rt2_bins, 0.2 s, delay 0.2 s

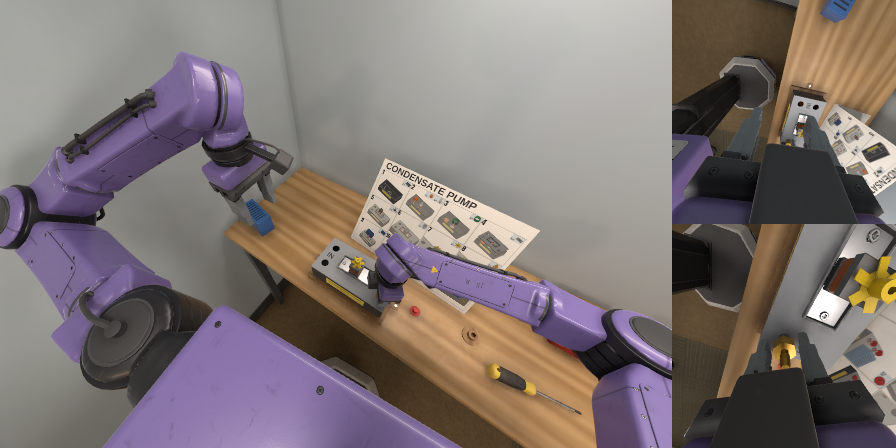R 358 20 98, 1 0 -100, 89 45 1, 38. L 310 306 352, 1 -2 -100, 100 -8 1, 56. Base. Camera 116 33 688, 54 27 -80, 45 -89 0

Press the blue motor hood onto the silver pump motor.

0 130 120 155 128 129 121 152 128 128 128 128 128 128 102 128 128 128
